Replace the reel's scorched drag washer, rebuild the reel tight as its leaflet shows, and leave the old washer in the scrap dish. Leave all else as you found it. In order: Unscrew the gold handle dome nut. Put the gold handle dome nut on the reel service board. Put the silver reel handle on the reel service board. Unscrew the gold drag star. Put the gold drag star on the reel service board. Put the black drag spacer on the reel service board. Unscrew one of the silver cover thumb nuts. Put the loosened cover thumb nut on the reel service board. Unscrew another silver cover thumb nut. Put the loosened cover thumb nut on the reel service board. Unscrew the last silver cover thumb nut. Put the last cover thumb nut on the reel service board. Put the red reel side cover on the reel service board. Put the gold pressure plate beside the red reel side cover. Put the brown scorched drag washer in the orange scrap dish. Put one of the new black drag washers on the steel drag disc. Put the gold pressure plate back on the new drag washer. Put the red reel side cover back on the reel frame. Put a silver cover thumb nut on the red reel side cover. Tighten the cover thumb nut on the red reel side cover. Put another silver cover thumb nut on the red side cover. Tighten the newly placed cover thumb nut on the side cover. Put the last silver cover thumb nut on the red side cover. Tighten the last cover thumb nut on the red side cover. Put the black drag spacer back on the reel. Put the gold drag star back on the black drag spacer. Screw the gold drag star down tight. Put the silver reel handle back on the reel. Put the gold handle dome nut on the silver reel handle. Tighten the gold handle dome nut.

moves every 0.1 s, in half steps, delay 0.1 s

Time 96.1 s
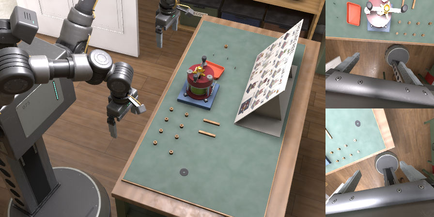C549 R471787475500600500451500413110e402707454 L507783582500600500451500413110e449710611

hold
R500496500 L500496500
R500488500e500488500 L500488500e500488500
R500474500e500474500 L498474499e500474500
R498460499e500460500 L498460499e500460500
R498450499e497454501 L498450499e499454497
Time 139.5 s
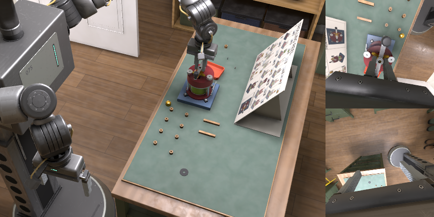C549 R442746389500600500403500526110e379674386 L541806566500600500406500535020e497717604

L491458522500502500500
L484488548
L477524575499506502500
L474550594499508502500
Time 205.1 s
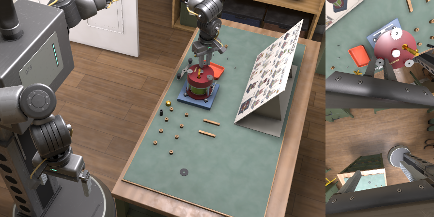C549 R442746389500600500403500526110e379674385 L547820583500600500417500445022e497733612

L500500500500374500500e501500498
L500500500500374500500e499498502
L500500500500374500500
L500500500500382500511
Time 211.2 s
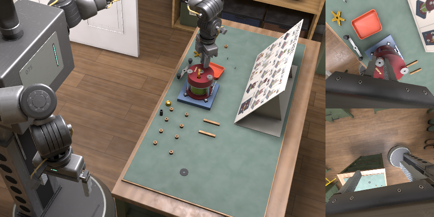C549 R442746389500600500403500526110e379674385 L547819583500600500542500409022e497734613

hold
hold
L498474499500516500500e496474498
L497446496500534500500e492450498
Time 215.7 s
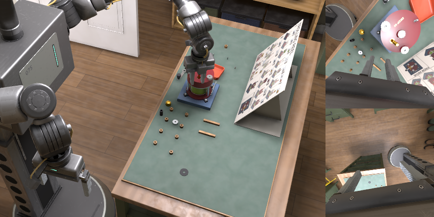C549 R442745389500600500403500526110e379674385 L541809555500600500600500509032e500718596

L553478550501538498500
L535500533
L516510517
hold
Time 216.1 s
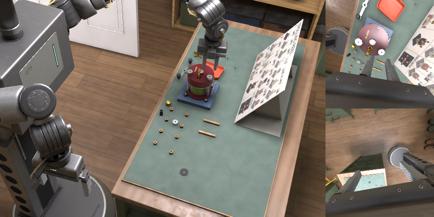C549 R442746389500600500403500526110e379674385 L551805563500600499599500486032e500717595

hold
L498500499
hold
L500512500
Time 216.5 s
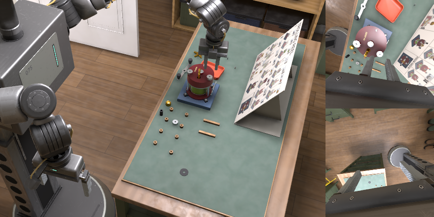C549 R442746389500600500403500526110e379674385 L551806564500600500599500486032e500717595

L500532500e508528502
L500550500e513544502
L500562500
L500558500500500500500
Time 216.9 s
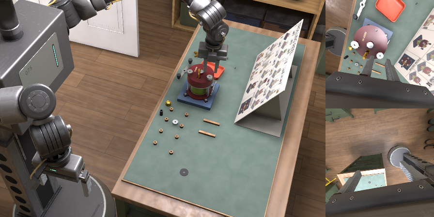C549 R442746389500600500403500526110e379674385 L551813564500600500599500486032e502724595

L500542500
L498524499
hold
L498502499
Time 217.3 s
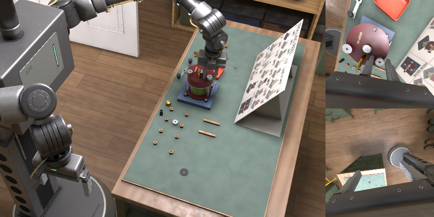C549 R442746389500600500403500526110e379674385 L551820564500600500599500486032e503727595

hold
L500500500500500500481
hold
hold
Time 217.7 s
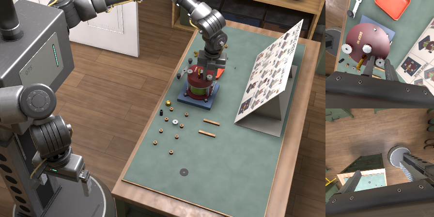C549 R442746389500600500403500526110e379674385 L551821564500600500599500486022e503727595

hold
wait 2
L500500500500452500500
L500500500500404500500
L500500500500378500500
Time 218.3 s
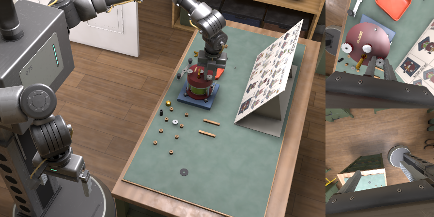C549 R442746389500600500403500526110e379674385 L551821564500600500600500496022e503728595

L500500500500374500500
L499500502500374500500
L499500502500374500500e500510504
L499500502500374500500e499498502
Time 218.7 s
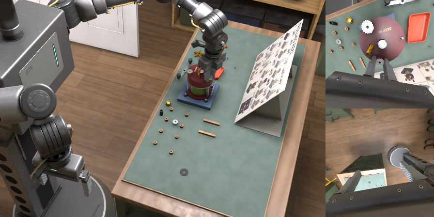C549 R442746389500600500403500526110e379674385 L551821564500600500561500579022e503733596

L499500502500374500500
L499500502500374500500e499500502
L499500502500372500500
L499500502500374500500e499496502
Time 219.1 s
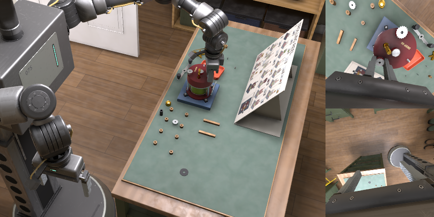C549 R442746389500600500403500526110e379674385 L551821564500600500490500599022e503733596

L499500502500374500500
L499500502500374500500e499496502
L499500502500372500500e498492499
L499500502500374500500
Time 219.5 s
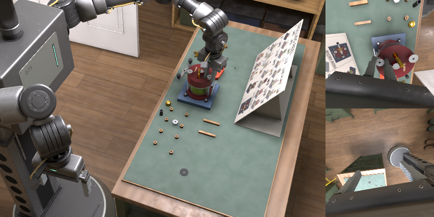C549 R442746389500600500404500526110e379674385 L551821564500600500417500556022e503733597

L499500502500374500500e499500502
L499500502500376500500e500496500
L497500501500374500500e501496498
L497500501500374500500e500498500
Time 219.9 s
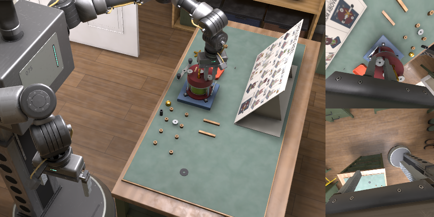C549 R442745389500600500403500526110e379674386 L551821564500600500404500473022e503733597

L497500501500374500500e500500500
L497500501500374500500e500500500
L497500501500374500500e501498498
L497500501500376500500
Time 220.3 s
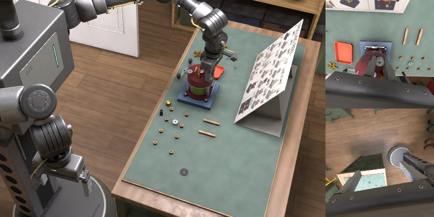C549 R442746389500600500403500526110e379674385 L551820564500600500458500409022e503732597

L497500501500382500511
L497500501500422500500
L500498500500466500500
L500498500
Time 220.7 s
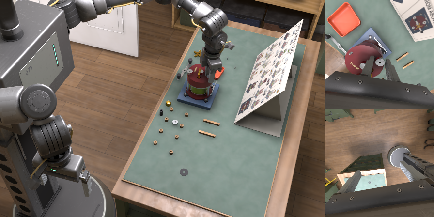C549 R442746389500600500403500526110e379674385 L551821564500600500531500405033e503735597

hold
hold
L500500500500550500500e500488496
L500500500500598500500
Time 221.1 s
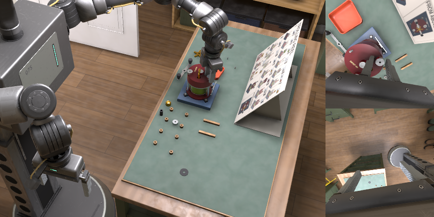C549 R442746389500600500403500526110e379674385 L551820564500600500532500405033e503735597

L500498500500624500500e500476491
L498500499500626500500
L500498500500626500500
L500500500500626500500
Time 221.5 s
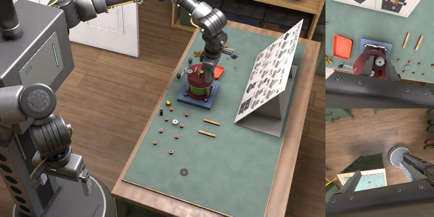C549 R442746389500600500403500526110e379674385 L551820564500600500443500418033e503730596

L501498498500626500500
L500500500500626500500e501494494
L500500500500626500500
L500500500500626500500e500502500
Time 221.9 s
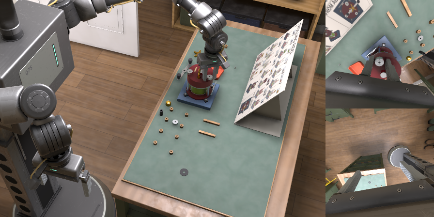C549 R442746389500600500403500526110e379674385 L551820564500600500400500491033e503728595

L500498500500626500500e499502502
L500500500500628500500
L500500500500628500500e500500500
L500500500500626500500
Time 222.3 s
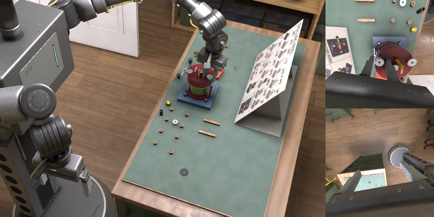C549 R442746389500600500403500526110e379674386 L551820564499600500422500562033e503728595

L500500500500626500500e500506504
L500500500500626500500
L500500500498626499500e499504506
L500500500500626500500
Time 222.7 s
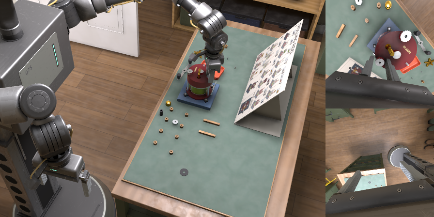C549 R442746389500600500403500526110e379674385 L551820564500600500508500600033e503728595

L499500502500626500500e499500502
L500498500500626500500e499502502
L498500499500626500500
L500500500500626500500e500500500
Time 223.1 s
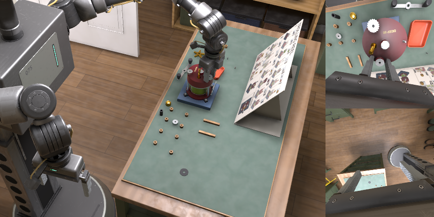C549 R442746389500600500403500526110e379674385 L551820564500600500574500567033e503728595

L500500500500626500500e501506503
L500500500500626500500
L500500500500626500500
L500498500500620500480
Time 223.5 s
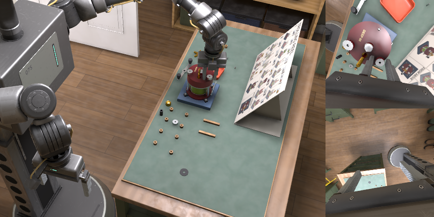C549 R442746389500600500404500526110e379674385 L551821564500600500599500486033e503728595

L500498500499578502500
L500500500500534500500
hold
L500500500500500500500
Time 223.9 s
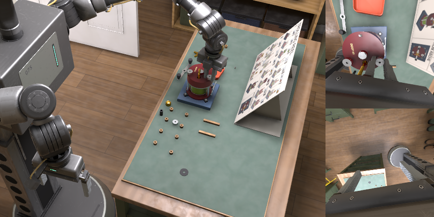C549 R442746389500600500403500526110e379674385 L551820564500600500582500443022e503725594

hold
hold
L500500500500452500500
L500500500500404500500
L500500500500376500500
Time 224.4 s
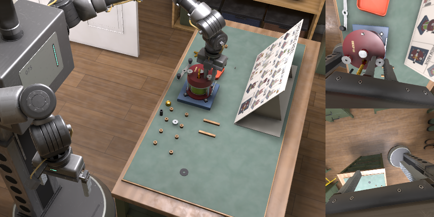C549 R442746389500600500403500526110e379674385 L551820564500600500592500461022e503726594

L500500500500374500500
L500500500500372500500
L500500500500374500500
L500500500500374500500e499512506
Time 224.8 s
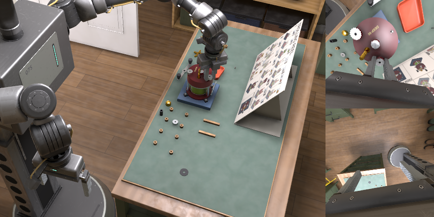C549 R442746389500600500403500526110e379674385 L551820564500600500589500545022e503731596

L498500499500374500500
L498500499500374500500e499498502
L498500499500374500500
L498500499500374500500e499498502
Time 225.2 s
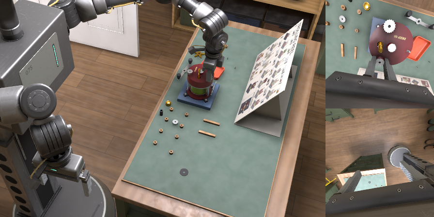C549 R442745389500600500403500526110e379674385 L551820564500600500524500597022e503733596

L498500499500374500500e499500502
L498500499500374500500e499496502
L498500499500374500500
L498500499500374500500e499500502
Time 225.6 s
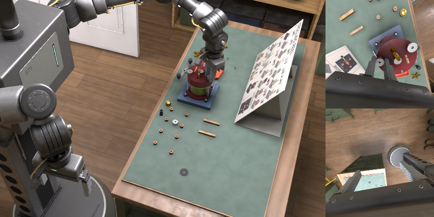C549 R442745389500600500403500526110e379674385 L551820564500600500441500581022e503733596

L498500499500374500500e500494496
L498500499500374500500e500492496
L498500499500374500500
L498500499500374500500e501500498
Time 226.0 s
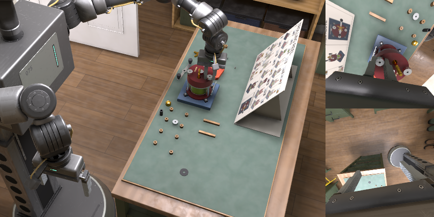C549 R442746389500600500403500526110e379674386 L551820564500600500400500497022e503732596

L498500499500374500500e501498498
L498500499500372500500e501500498
L500500500500372500500e501500498
L500500500500374500500
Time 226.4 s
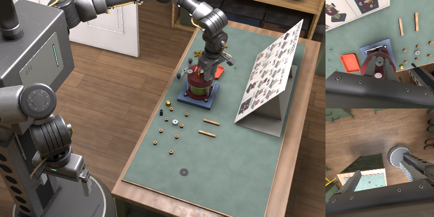C549 R442746389500600500403500526110e379674385 L551820564500600500438500422022e503732596

L500500500500374500500e500498500
L500500500500374500500
L500500500500382500510
L500500500500420500500e500510504
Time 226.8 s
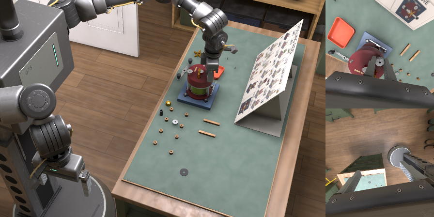C549 R442746389500600500404500526110e379674385 L551820564500600500508500400022e503733596

hold
L500498500500494500500
hold
hold
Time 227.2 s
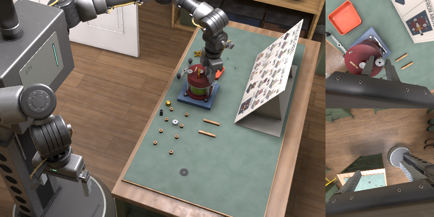C549 R442746389500600500404500526110e379674385 L551820564500600500532500405032e503734597

L500500500500548500500
L500500500500596500500
L500500500500624500500e498478495
L498500499500626500500
